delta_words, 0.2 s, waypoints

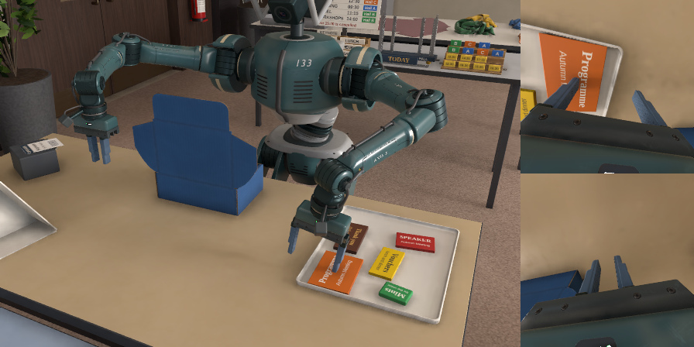R -435 576 1251, -1 100 0, -92 -1 40, 26. L 114 676 933, -15 99 5, -88 -16 44, 96. Base. Camera 709, 0 45 89, 100 1 0

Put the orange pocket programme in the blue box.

R right 0 tipaway 0 L right 7 up 5 near 3 open 8 B500500500
